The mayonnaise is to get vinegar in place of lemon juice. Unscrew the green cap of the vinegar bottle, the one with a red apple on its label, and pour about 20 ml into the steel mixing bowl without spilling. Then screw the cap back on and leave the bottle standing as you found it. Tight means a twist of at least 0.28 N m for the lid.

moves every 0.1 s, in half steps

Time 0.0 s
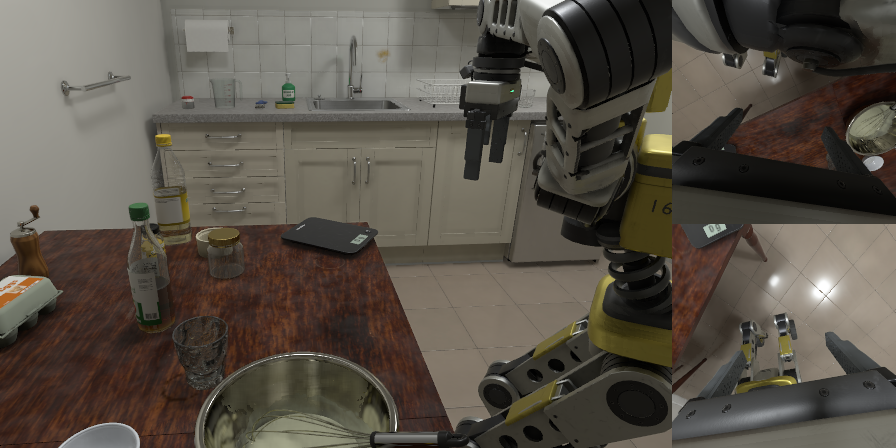C522 R590556513500600500557500582110e644513559 L556549421500600500444500417110e553502349

hold
R500494500 L500494500
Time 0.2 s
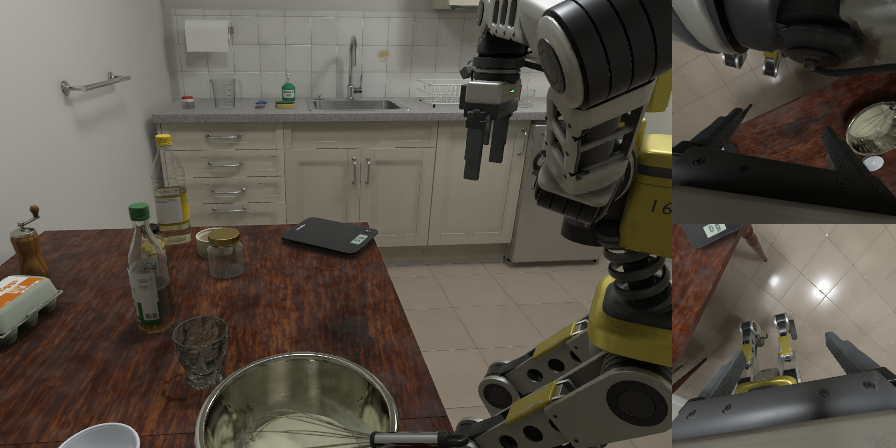C522 R590556513500600500557500582110e644514559 L556549421500600500444500417110e553502349

R500480500e500482500 L500480500e500482500
R500464500e500464500 L500464500e500464500
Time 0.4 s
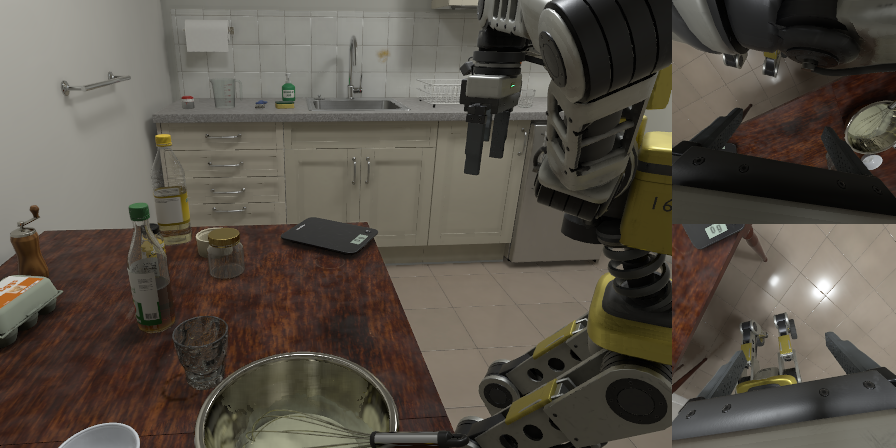C522 R590553513500600500557500582110e644512559 L556545421500600500444500417110e553501349

R500452500e500454500 L500452500e500454500
R500450500e499454499 L500450500e501454501
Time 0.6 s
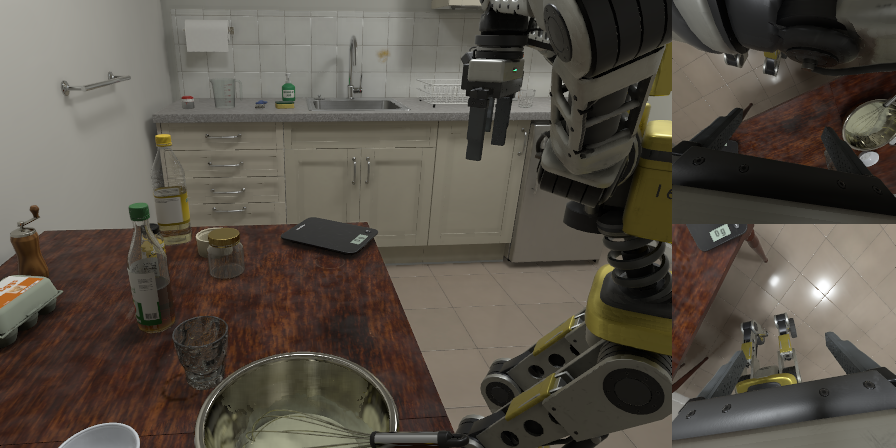C522 R590547513500600500557500582110e644507559 L556540421500600500444500417110e553496349

R500452500e499456499 L500452500e501456501
R500464500e500460500 L500464500e500460500
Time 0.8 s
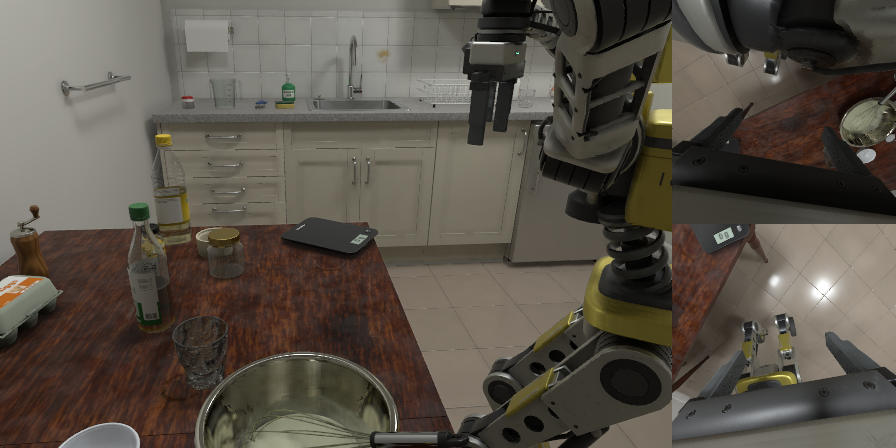C522 R590542513500600500556500583110e644502559 L556535421500600500444500417110e553491350

R500480500e500470503 L500480500e499468499
Le499486499
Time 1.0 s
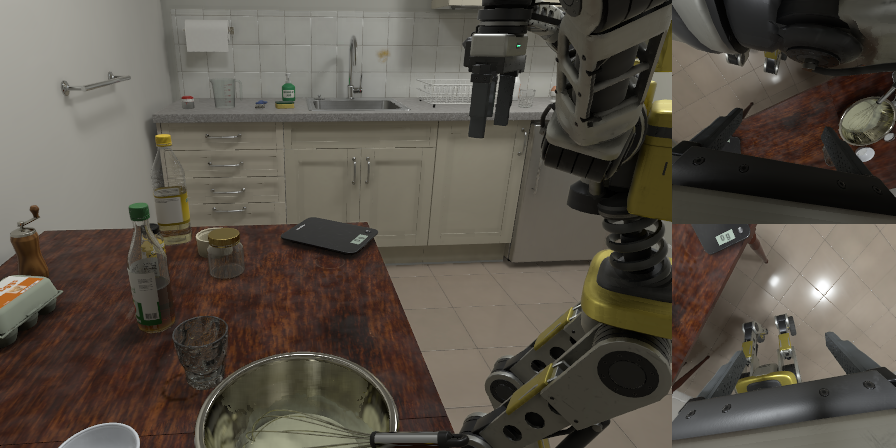C522 R590541513500600500556500583110e644499559 L556534421500600500444500417110e553488349

hold
hold
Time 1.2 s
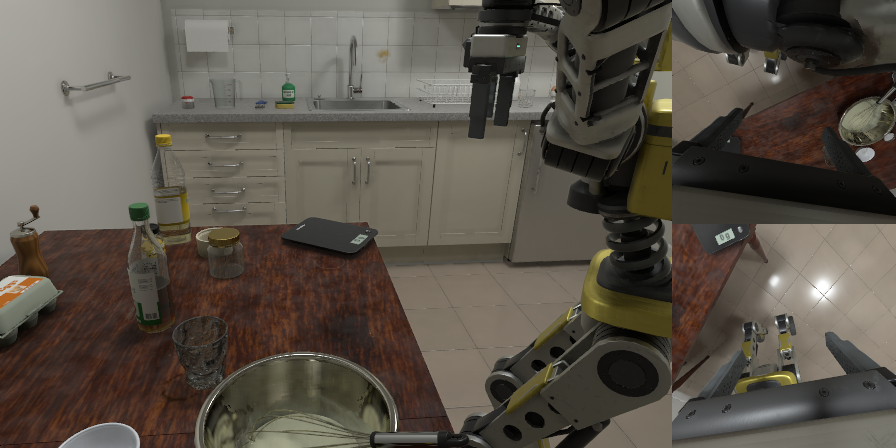C522 R590541513500600500557500582110e644499559 L556534421500600500444500417110e553487349

hold
hold
L500498503
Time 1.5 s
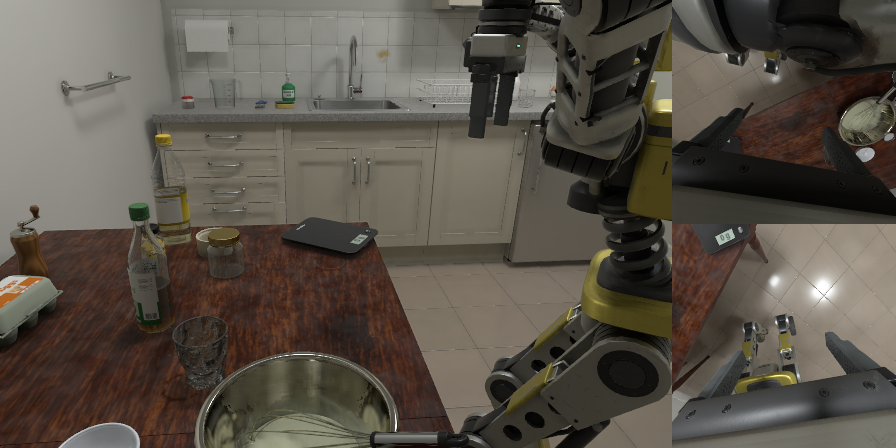C522 R590541513500600500557500582110e644499559 L556534421500600500444500417110e553487349

L497498509506496497500
L494496521515492493500
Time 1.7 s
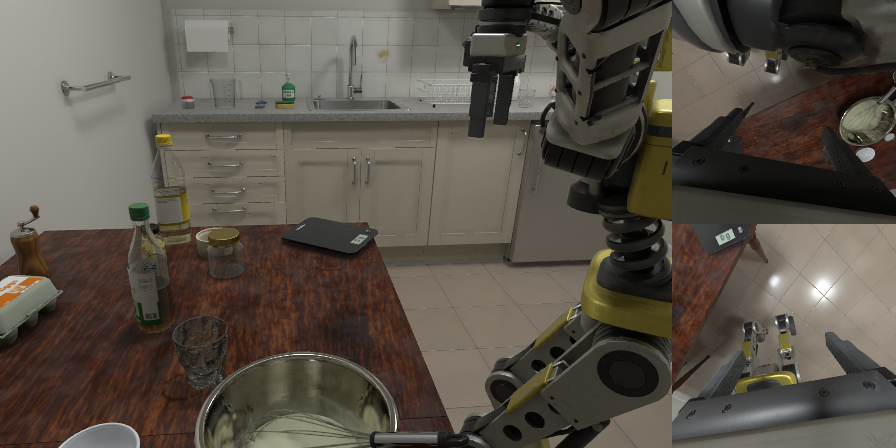C522 R590541513500600500557500582110e644499559 L556533422501600501445502417110e553488349

L487494537527488489500
L480488550536482485500
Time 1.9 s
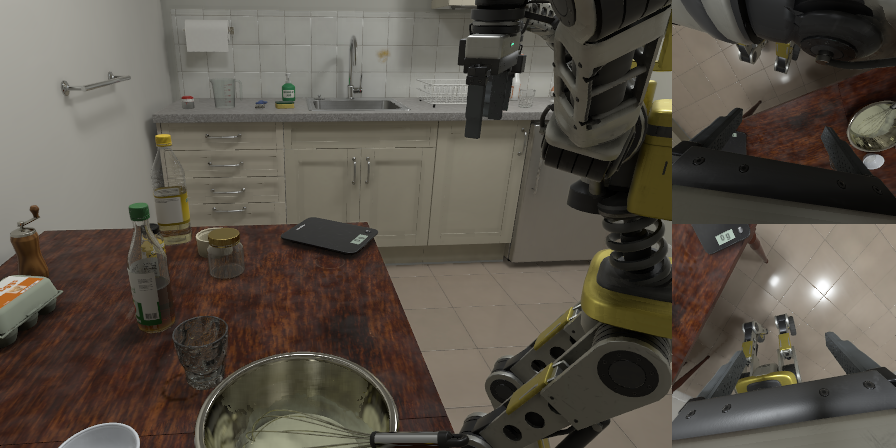C522 R590541513500600500557500582110e644499559 L555533426504599511448512415110e551490348

L472480564545476479500
L460470572552470475500e477544484
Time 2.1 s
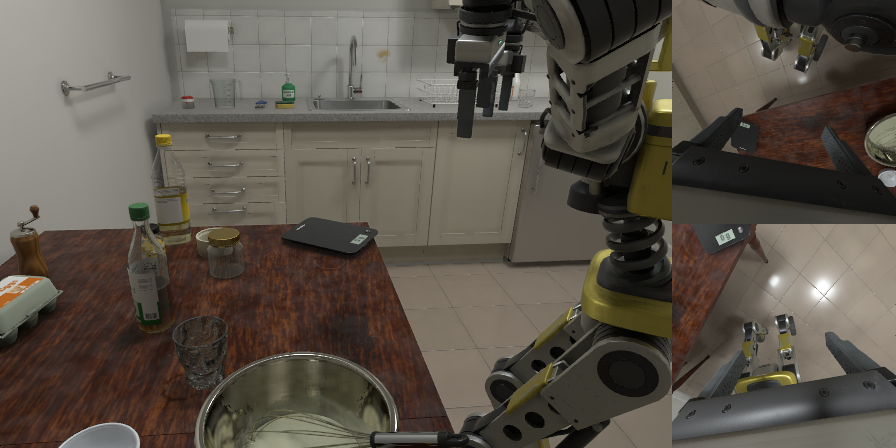C522 R590541513500600500557500582110e644499559 L552531432510596527457529414110e548494347

L444460577557464469500e475552482
L427450577564458464500e471564481
